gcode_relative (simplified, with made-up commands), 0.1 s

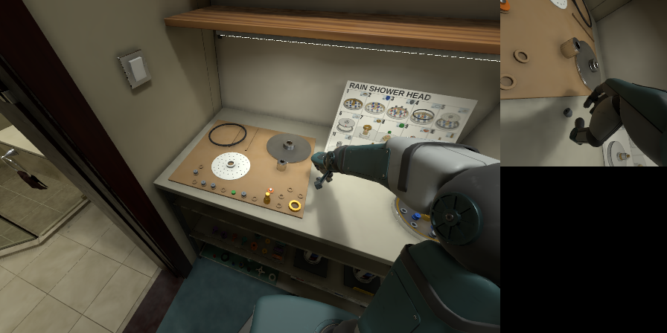R 561 48 40, 22 -33 -92, 83 56 0, 15, tips 17 26 107, 17 68 108, 7 44 74. Base. Camera 19 193 581, 68 17 -72, 24 -97 0

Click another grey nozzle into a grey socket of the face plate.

G91 G1 X-0.5 Y1.9 Z-2.7 A-2.1 B-1.8 C3.1 S14.5
